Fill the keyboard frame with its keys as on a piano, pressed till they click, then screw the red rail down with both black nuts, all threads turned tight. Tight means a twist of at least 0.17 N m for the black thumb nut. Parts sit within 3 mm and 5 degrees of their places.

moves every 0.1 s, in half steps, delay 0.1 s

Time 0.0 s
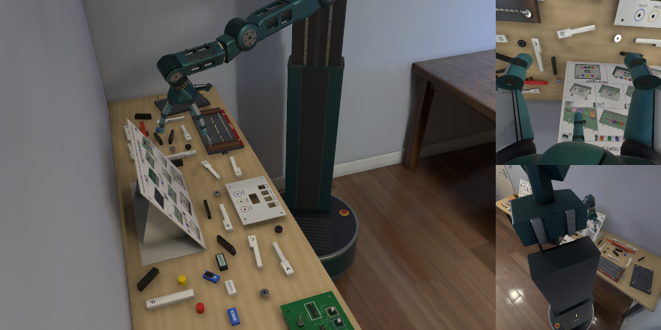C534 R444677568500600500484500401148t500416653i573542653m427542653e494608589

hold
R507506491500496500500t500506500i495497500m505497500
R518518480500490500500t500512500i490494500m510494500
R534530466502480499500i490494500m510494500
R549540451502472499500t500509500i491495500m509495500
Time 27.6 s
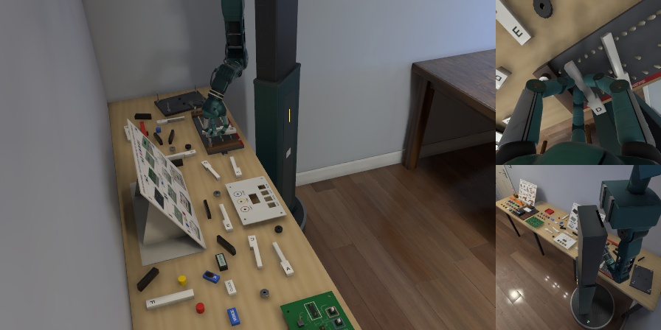C534 R462720625498600506567497574015t500485650i516509652m488507650e485671699

hold
hold
R498502499501502498500
R496506499
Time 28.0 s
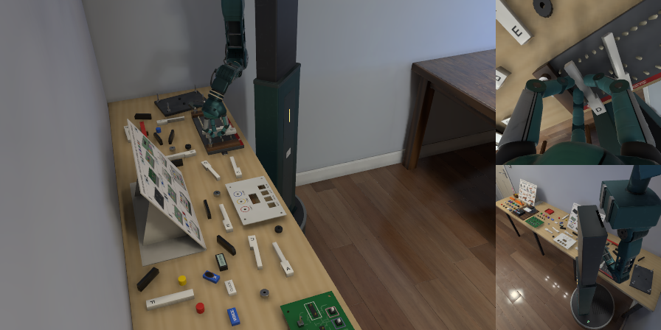C534 R462720625498600506567497574015t500485650i516509652m488507650e485671699

R496508499501502498500
R498510499
R500512500
R499514502
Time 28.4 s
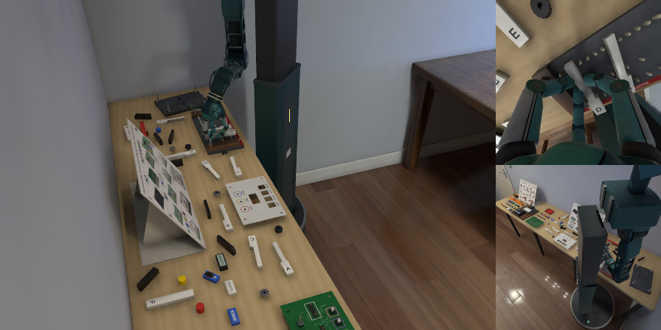C534 R462722624499600506568496573015t500485650i516509652m488507650e485671698

R499514502
R500512500
R500512500
R502512501
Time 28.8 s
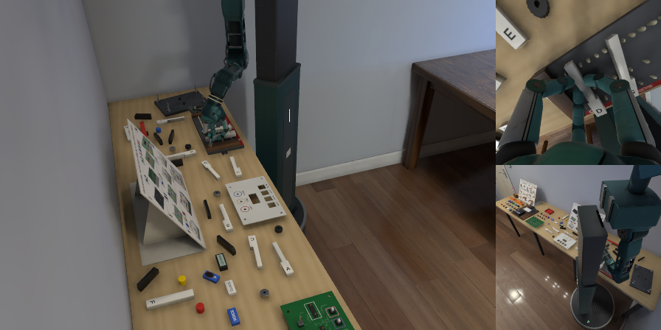C534 R462725625499600506568496573015t500485650i516509652m488507650e485671699

R502506501
R502498501
hold
R502498501
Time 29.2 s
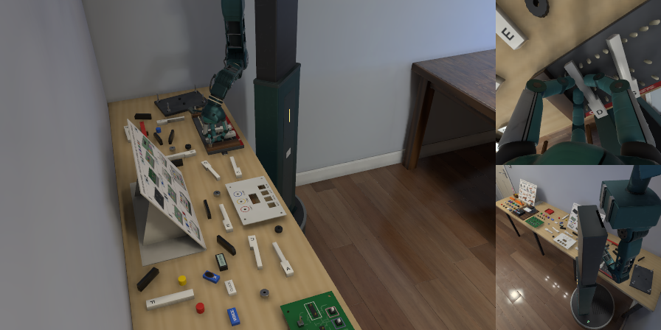C534 R462725624499600506568496573015t500485650i516509652m488507649e485671699

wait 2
Rt500504498i489493494m506497497
Rt500499500i495497497m501500500
Rt500493502i502501500m494504502
R500498500t500492502i504502501m491505503
R500494500t500492502i504502501m491505503
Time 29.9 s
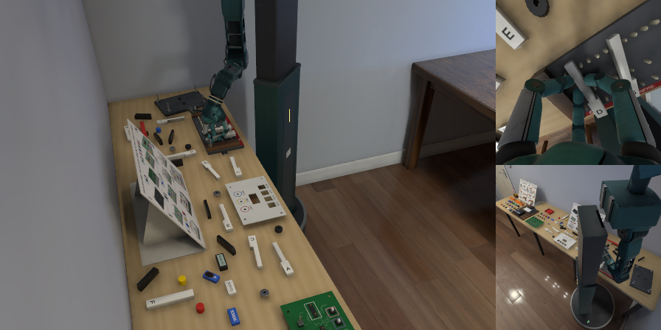C534 R462725625499600506568496573020t500482651i518510652m486508650e485671699

R501492498t500492502i503502501
Ri501501500
Rt500495502m499500500
R498500499
Rt500495502
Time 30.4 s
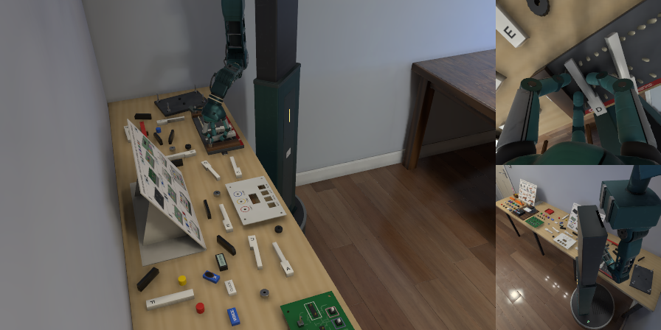C534 R462724624499600506568496573030t500477652i520512652m479512652e485671699

R498498499
R498486499
R499474502
R510478515504500501500t500499500
R523488529507498504500t500503499
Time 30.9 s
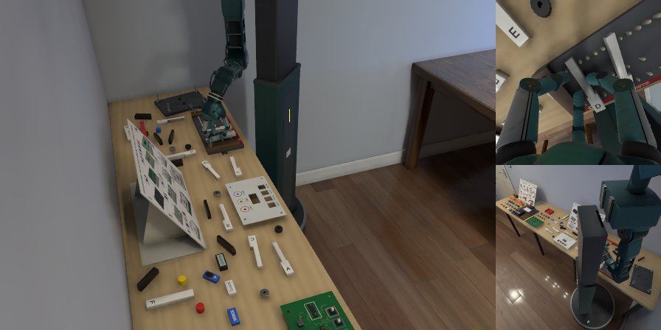C534 R462721625499600506568496573033t500473654i520512652m479512652e485671699

R526496532509498505500t500504499
R522500527507500504500
R512506516
R505510505
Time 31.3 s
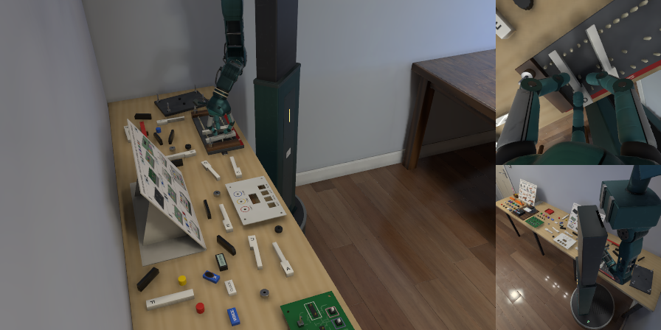C534 R467720631496599511568495574031t500476653i520512652m479512652e483671702

R500512500
R500516500
R499518502
R498520501m497502503
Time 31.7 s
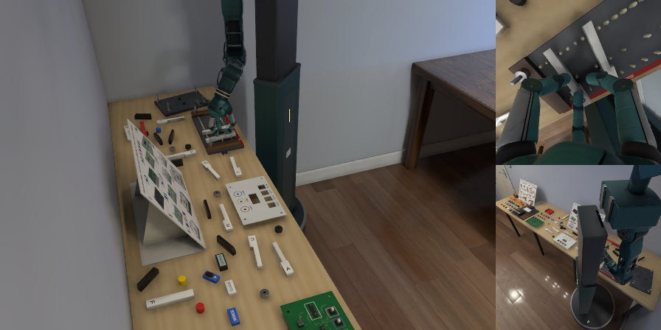C534 R468721631496599511568494573028t500476653i520512652m482510650e483670703

R498524501
R498524501m496502503
R499520504
Rt500497501
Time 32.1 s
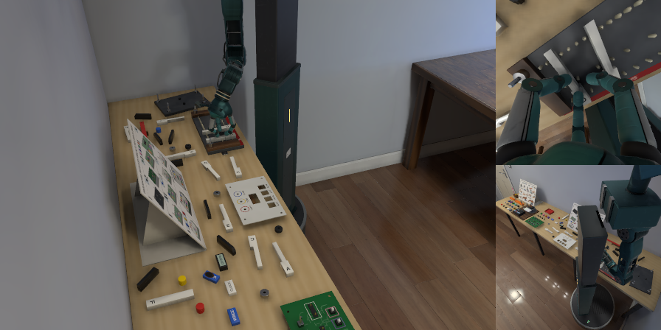C534 R467723631496599510567495574028t500479651i520512652m481511651e483670703

Rt500497502m496502503
Rt500496502
R499516504
R496496505504502499500m495503504
R492474508504506499500t500495502
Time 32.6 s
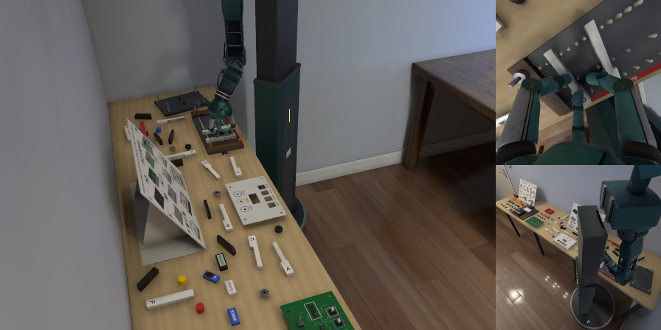C534 R467723631496599510568496574028t500478651i520512652m481511651e483670704

R477460516500522500500t500498501
R463460529498540499500t500501499m501499498
R447472543498556501500t500502499m503498497
R434484550498568501500
